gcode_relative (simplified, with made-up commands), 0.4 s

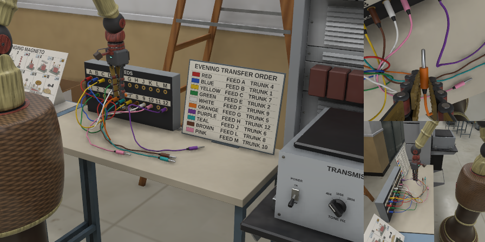R 586 84 198, 3 -2 -100, -19 -98 1, 12. Base. Camera -638 -1324 803, 70 62 -36, 66 -75 -1

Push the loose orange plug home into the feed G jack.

G91 G1 X51.1 Y71.4 Z8.4 A0.2 B-0.1 C16.0 S0.0
